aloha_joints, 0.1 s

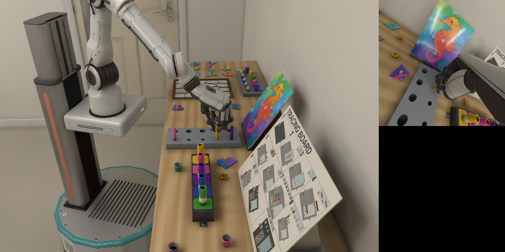R joints 23 7 119 40 32 -79, 605 -126 88, 5 1 -100, 99 16 5, 4, tips 21 52 177, 34 76 179, 9 79 178, -14 57 94, -30 55 84. Torso joints 435. Base. Camera 833 -1225 766, -25 82 -52, 96 28 -2
[0.400, 0.126, 2.071, 0.702, 0.551, -1.371, 0.03, 0.021, 0.052, 0.177, 0.034, 0.076, 0.179, 0.009, 0.079, 0.178, -0.014, 0.057, 0.094, -0.030, 0.055, 0.084, 0.435, 0.000, 0.000, 0.000]

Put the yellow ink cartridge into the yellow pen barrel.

[0.400, 0.127, 2.071, 0.703, 0.550, -1.371, 0.00, 0.022, 0.062, 0.174, 0.033, 0.074, 0.177, 0.009, 0.077, 0.177, -0.014, 0.057, 0.091, -0.029, 0.055, 0.081, 0.435, 0.000, 0.000, 0.000]
